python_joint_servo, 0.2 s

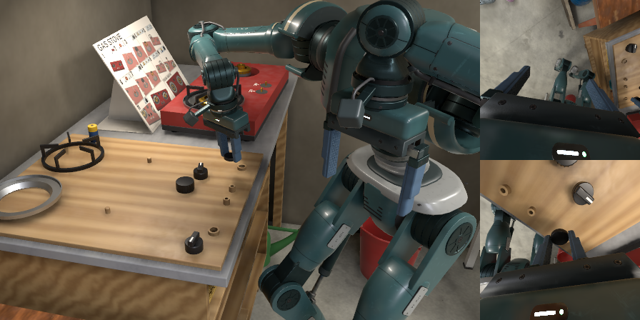R joints 75 61 -83 137 -92 95 58, 275 -212 77, -15 -4 -99, 30 -95 -1, 32. L joints 119 70 -89 127 -64 106 -107, 316 272 269, 0 0 -100, 22 -98 0, 110. Torso joints 348. Base. Camera 699 643 586, -41 -78 -48, -89 46 0
right.servo_j([1.302, 1.063, -1.449, 2.389, -1.602, 1.661, 1.019])
right.gripper.move(0.032)
left.servo_j([2.081, 1.218, -1.556, 2.211, -1.120, 1.850, -1.865])
left.gripper.move(0.110)
torso.move(0.348)
base.move(0.000, 0.000, 0.000)

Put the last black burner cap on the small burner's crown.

right.servo_j([1.339, 1.254, -1.390, 2.397, -1.522, 1.698, 0.839])
right.gripper.move(0.000)
